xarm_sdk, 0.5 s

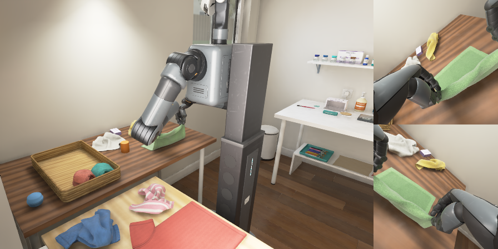R 379 -120 855, -20 0 -98, 98 3 -20, 0, tips 15 41 122, 24 56 124, 6 59 124, -13 53 121. L 375 90 848, -19 -1 -98, -98 -2 19, 1, tips 18 -41 122, 24 -58 125, 6 -57 124, -13 -53 121. Base. Camera -560 910 1378, 61 -70 -36, -75 -66 2
right.set_servo_cartesian([378.6, -120.4, 855.5, -168.7, -0.5, 91.8])
right.set_gripper_position(0)
right.move_thumb(15.2, 41.0, 121.6)
right.move_index(24.3, 56.4, 124.4)
right.move_middle(5.6, 58.5, 123.8)
right.move_ring(-13.1, 53.5, 120.9)
left.set_servo_cartesian([374.5, 90.0, 847.7, 169.3, -0.3, -88.8])
left.set_gripper_position(7)
left.move_thumb(18.2, -40.5, 122.2)
left.move_index(24.5, -58.2, 124.7)
left.move_middle(5.6, -57.5, 124.1)
left.move_ring(-13.1, -53.1, 120.7)
base.move(0.0, 0.0, 0.0)

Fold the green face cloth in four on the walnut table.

right.set_servo_cartesian([416.9, -114.6, 839.8, -162.6, -0.5, 93.0])
right.move_thumb(18.9, 53.2, 117.0)
right.move_index(23.4, 47.8, 121.3)
right.move_middle(5.6, 54.2, 122.1)
right.move_ring(-13.2, 52.5, 120.9)
left.set_servo_cartesian([400.0, 94.7, 832.8, 163.2, -0.3, -86.7])
left.set_gripper_position(0)
left.move_thumb(19.2, -57.6, 115.2)
left.move_index(23.5, -47.0, 120.4)
left.move_middle(5.6, -52.6, 121.9)
left.move_ring(-13.2, -53.4, 120.8)
